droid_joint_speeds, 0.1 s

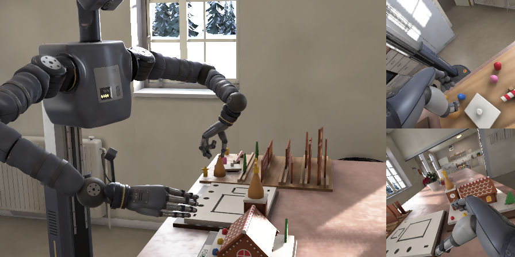R joints 53 70 -89 96 -145 -22 -84, 533 -234 1024, 13 89 -44, 98 -4 20, 96, tips 15 -12 123, 21 106 124, 4 106 125, -13 107 122, -28 104 102. L joints 58 70 -78 111 99 -95 -125, 335 336 980, 10 2 -100, 96 25 10, 34, tips 15 -22 124, 24 -71 125, 6 -72 125, -10 -40 66, -21 -39 60. Torso joints 823. Base. Camera 1211 -1238 1480, -51 83 -22, 85 52 -2

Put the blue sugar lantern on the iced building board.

[0.00, 0.00, 0.00, 0.00, 0.00, 0.00, 0.00, 0.00, 0.000, 0.000, 0.000, 0.000, 0.000, 0.000, 0.000, 0.000, 0.000, 0.000, 0.000, 0.000, 0.000, 0.000, 0.000, 0.00, -0.10, -0.05, 0.04, -0.26, -0.18, -0.44, 0.64, 0.000, 0.000, 0.000, 0.000, 0.000, 0.000, 0.000, 0.000, 0.000, 0.000, 0.000, 0.000, 0.000, 0.000, 0.000, 0.000, 0.000, 0.000, 0.00]
